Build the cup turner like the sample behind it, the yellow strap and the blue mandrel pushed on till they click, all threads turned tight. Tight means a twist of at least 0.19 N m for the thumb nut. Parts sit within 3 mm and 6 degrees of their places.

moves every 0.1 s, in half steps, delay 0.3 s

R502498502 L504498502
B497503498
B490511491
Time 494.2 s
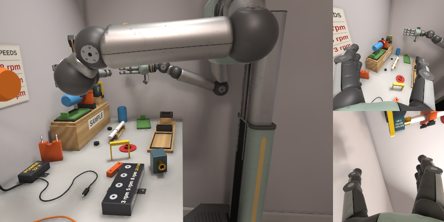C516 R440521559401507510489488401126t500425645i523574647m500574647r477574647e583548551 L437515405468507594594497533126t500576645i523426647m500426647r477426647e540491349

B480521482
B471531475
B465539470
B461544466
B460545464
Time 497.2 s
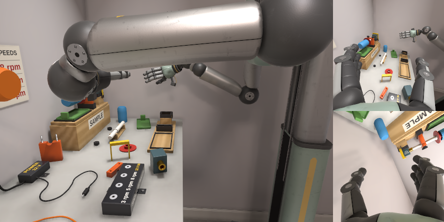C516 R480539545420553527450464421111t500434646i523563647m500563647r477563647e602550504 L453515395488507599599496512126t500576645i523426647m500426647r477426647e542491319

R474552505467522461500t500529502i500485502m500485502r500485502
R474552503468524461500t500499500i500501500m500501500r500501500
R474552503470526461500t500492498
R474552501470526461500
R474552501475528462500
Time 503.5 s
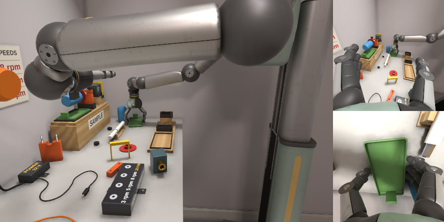C516 R452600551500600500401500485082t500448645i523548647m500548647r477548647e535523522 L441515398488507599599496512126t500576645i523426647m500426647r477426647e531491322

R504464499t500514500i500495500m500495500r500494500
R508448497t500523499i500491500m500489500r500489500
R514442487500496500500t500524497i500487499m500487499r500487499
R531454460500490500500t500521496i500486499m500486499r500486499
R548468430500484500500t500498500i500499500m500500501r500499500
R542484440500484498500t500496502i500501501m500500501r500500501
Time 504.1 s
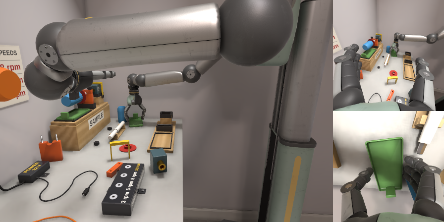C516 R453591550500600500401500485061t500462645i523541647m500541646r477541647e538526523 L441515398488507599599496512126t500576645i523426647m500426647r477426647e531491322

R520494474498490498500t500498502i500499500m500498500r500499500
Rt500503501i500495500m500495500r500495500
Rm500495500r500495500
R502498502500500500500t500504500i500495500m500495500r500495500
Rt500505500i500495500m500495500r500495500
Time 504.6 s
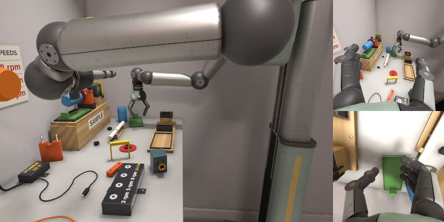C516 R460585539500600500403500474047t500469645i523534647m500533647r477534647e546533521 L441514398488507599599497512126t500576645i523426647m500426647r477426647e531491322

Ri500495500m500495500r500495500
R502498502t500504500i500495500m500495500r500495500
Rt500504500i500495500m500495500r500495500
Rt500504500i500495500m500495500r500495500
Rt500504500i500495500m500495500r500495500
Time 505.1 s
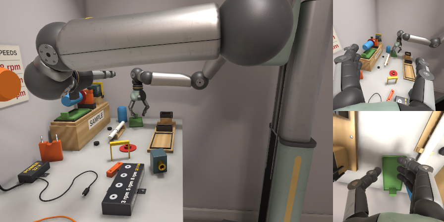C516 R460585539500600500403500474033t500475645i523526647m500526647r477526647e546533521 L441515398488507599599496512126t500576645i523426647m500426647r477426647e531491322

Rt500504500i500495500m500495500r500495500
Rt500504500i500495500m500495500r500495500
Rt500504500i500495500m500495500r500495500
Rt500504500i500495500m500495500r500495500
Rt500504500i500495500m500495500r500495500
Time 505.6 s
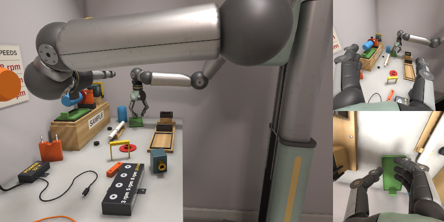C516 R460585539500600500403500474021t500480645i523519647m500519647r477519647e546533521 L441515398488507599599496512126t500576645i523426647m500426647r477426647e531491322

Rt500504500i500495500m500495500r500495500
Rt500504500i500495500m500495500r500495500
Rt500504500i500495500m500495500r500495500
Rt500504500i500495500m500495500r500495500
Rt500504500i500495500m500495500r500495500
